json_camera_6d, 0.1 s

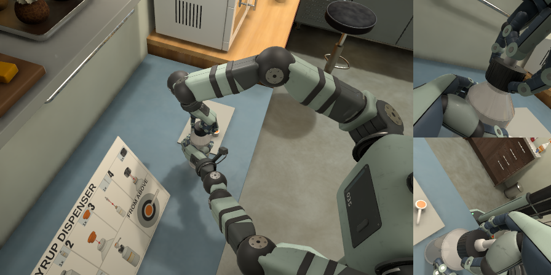R -16 -31 1027, -22 58 78, 96 25 8, 39, tips 13 13 104, 19 65 105, 5 64 105, -8 36 47. L -21 10 1081, 25 -49 83, 95 27 -13, 65, tips 13 -1 104, 17 -78 105, 3 -79 105, -10 -79 102. Base. Camera 989, 7 -61 -79
{"right": {"position": [-0.016, -0.031, 1.027], "rotation": [0.150, -0.772, 0.617, 0.964, 0.252, 0.081], "gripper": 0.039, "thumb": [0.013, 0.013, 0.104], "index": [0.019, 0.065, 0.105], "middle": [0.005, 0.064, 0.105], "ring": [-0.008, 0.036, 0.047]}, "left": {"position": [-0.021, 0.010, 1.081], "rotation": [0.162, -0.826, -0.540, 0.954, 0.271, -0.128], "gripper": 0.065, "thumb": [0.013, -0.001, 0.104], "index": [0.017, -0.078, 0.105], "middle": [0.003, -0.079, 0.105], "ring": [-0.010, -0.079, 0.102]}, "base": [0.000, 0.000, 0.000]}

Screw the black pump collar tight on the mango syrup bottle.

{"right": {"position": [-0.016, -0.031, 1.027], "rotation": [0.145, -0.772, 0.618, 0.965, 0.249, 0.085], "gripper": 0.026, "thumb": [0.014, 0.015, 0.104], "index": [0.020, 0.063, 0.105], "middle": [0.005, 0.063, 0.105], "ring": [-0.008, 0.036, 0.047]}, "left": {"position": [-0.022, 0.010, 1.081], "rotation": [0.159, -0.826, -0.541, 0.955, 0.268, -0.130], "gripper": 0.050, "thumb": [0.014, -0.026, 0.103], "index": [0.017, -0.064, 0.106], "middle": [0.003, -0.071, 0.105], "ring": [-0.010, -0.074, 0.102]}, "base": [0.000, 0.000, 0.000]}
